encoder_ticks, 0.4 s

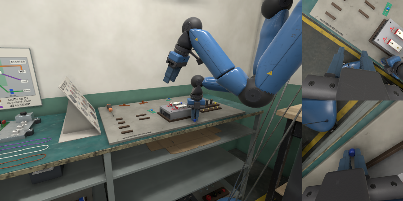R joints -14 -5 102 0 -97 -91, 397 -135 30, 0 0 -100, 97 26 0, 13. L joints -20 15 125 0 -114 0, 510 59 289, 40 -14 -91, -34 -94 0, 38. Torso joints 832. Base. Camera 352 722 386, 34 -90 -28, -94 -35 -1
1886,1994,3207,2047,944,1015,13,1820,2217,3465,2048,746,2050,38,832,0,0,2048

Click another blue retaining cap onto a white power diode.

1895,2001,3267,2047,877,1156,6,1820,2217,3465,2048,746,2050,38,832,0,0,2048
